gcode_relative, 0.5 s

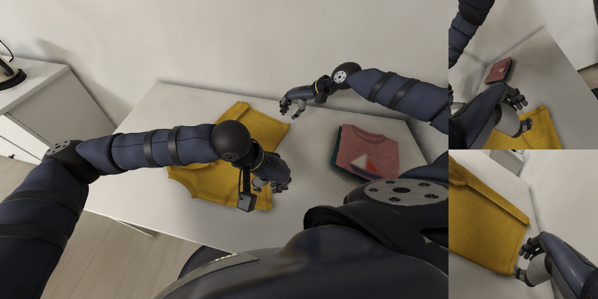R 490 -455 71, 0 0 -100, 89 46 0, 25, tips 15 27 124, 21 67 125, 4 67 125, -12 68 122, -28 69 109. L 239 -199 107, 1 0 -100, 32 95 1, 26, tips 15 -26 124, 21 -67 125, 4 -67 125, -12 -68 122, -28 -70 109. Base. Head -22 54. Camera 117 -27 534, 54 -22 -81, -37 -93 0

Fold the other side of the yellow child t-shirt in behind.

T1 G91 G1 X-5.6 Y-0.9 Z-15.2 A0.0 B0.0 C1.2 S25.3
T2 G91 G1 X-17.0 Y-6.7 Z-38.5 A0.0 B0.1 C-8.2 S25.9
